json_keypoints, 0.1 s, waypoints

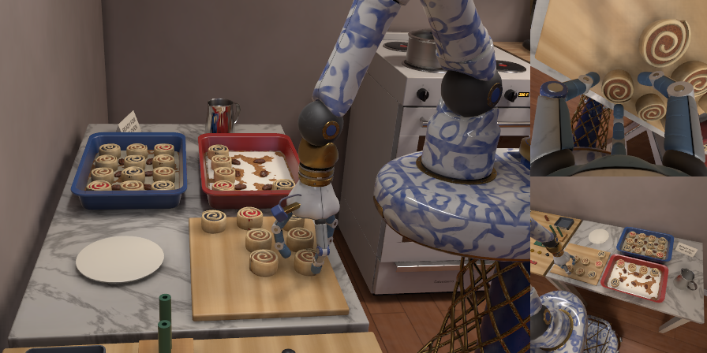R 390 155 45, 0 0 -100, 15 -99 0, 62, tips 0 -39 146, 34 20 146, -34 19 147. Base. Camera 626 1088 631, -14 -90 -41, -99 14 5
{"arm": {"points": [390.4, 155.2, 164.8, 384.3, 195.6, 44.7, 396.7, 114.4, 44.8], "thumb": [0.0, -39.0, 146.5], "index": [33.8, 19.8, 146.4], "middle": [-33.8, 19.5, 146.7]}, "base": [0.0, 0.0, 0.000]}

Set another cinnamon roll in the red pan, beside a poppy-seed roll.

{"arm": {"points": [390.9, 153.9, 157.0, 384.2, 194.6, 37.1, 396.5, 113.6, 36.9], "thumb": [0.0, -39.1, 146.4], "index": [34.1, 19.8, 146.4], "middle": [-33.4, 19.4, 146.0]}, "base": [0.2, 0.0, 0.000]}
